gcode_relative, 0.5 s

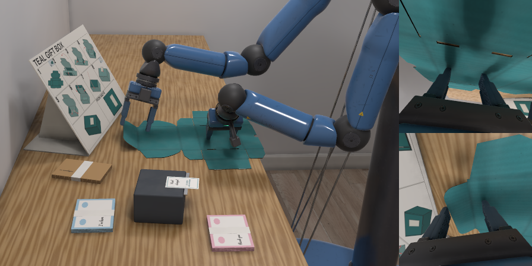R 678 -86 834, 26 26 -93, -96 -2 -27, 68. L 425 -42 820, 1 -65 -76, 100 2 0, 60. Base. Camera 668 1430 1492, -11 -90 -41, -99 10 4

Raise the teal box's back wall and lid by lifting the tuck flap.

T1 G91 G1 X-13.3 Y-0.2 Z14.5 A-1.5 B11.1 C-0.5 S66.1
T2 G91 G1 X0.0 Y0.0 Z0.0 A0.0 B0.0 C0.0 S60.0
